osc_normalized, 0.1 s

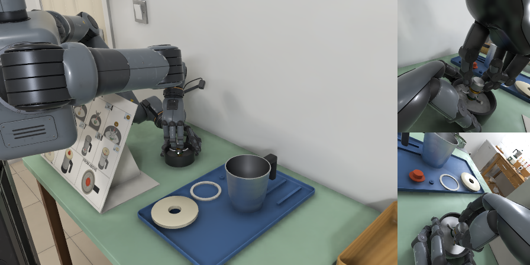R 418 143 68, 0 0 -100, -42 -91 0, 22, tips 17 28 123, 25 67 125, 6 67 125, -13 41 66. L 424 155 24, -27 -79 -55, -92 38 -10, 93, tips 16 10 123, 29 -103 125, 6 -96 126, -14 -43 56. Base. Camera 140 -845 618, 29 84 -45, 94 -35 -4

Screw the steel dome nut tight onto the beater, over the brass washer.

[-0.001, -0.002, 0.001, -0.001, -0.002, -0.020, 0.66, 0.003, 0.036, -0.007, -0.001, -0.014, -0.007, 0.000, -0.019, -0.011, 0.000, 0.000, -0.010, 0.000, 0.000, 0.000, 0.000, 0.000, 0.000, -0.64, 0.000, 0.000, 0.000, 0.000, 0.000, 0.000, 0.000, 0.000, 0.000, 0.000, 0.000, 0.000, 0.000, 0.000, 0.000]
